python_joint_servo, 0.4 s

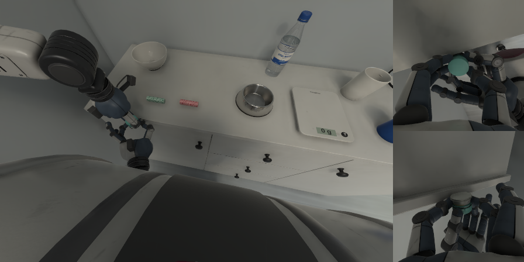R joints 28 -12 100 97 -66 57 152, 436 276 1, 87 49 -8, -49 87 0, 27, tips 0 -18 141, 23 78 145, 0 27 144, -23 78 145. L joints 150 68 45 142 -93 -74 137, 430 287 20, 5 4 -100, -38 -92 -5, 29, tips 0 23 144, 23 -19 146, 0 -24 146, -23 -79 145. Torso joints 93. Camera 242 12 405, 45 9 -89, 20 -98 0
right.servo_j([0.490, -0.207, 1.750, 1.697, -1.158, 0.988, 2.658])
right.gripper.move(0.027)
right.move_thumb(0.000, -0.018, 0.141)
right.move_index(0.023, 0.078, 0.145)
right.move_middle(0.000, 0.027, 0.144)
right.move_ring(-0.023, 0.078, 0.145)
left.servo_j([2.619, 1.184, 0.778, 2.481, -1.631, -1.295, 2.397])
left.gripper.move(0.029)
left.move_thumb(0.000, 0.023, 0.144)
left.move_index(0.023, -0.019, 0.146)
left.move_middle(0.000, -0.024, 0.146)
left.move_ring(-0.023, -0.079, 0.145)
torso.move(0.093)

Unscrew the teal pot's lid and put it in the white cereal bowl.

right.servo_j([0.491, -0.219, 1.753, 1.680, -1.170, 1.000, 2.666])
right.gripper.move(0.012)
right.move_thumb(0.000, 0.014, 0.124)
right.move_middle(0.000, -0.030, 0.110)
right.move_ring(-0.023, 0.079, 0.144)
left.servo_j([2.619, 1.179, 0.779, 2.476, -1.619, -1.297, 2.431])
left.gripper.move(0.014)
left.move_thumb(0.000, -0.012, 0.126)
left.move_index(0.023, 0.011, 0.131)
left.move_middle(0.000, 0.009, 0.130)
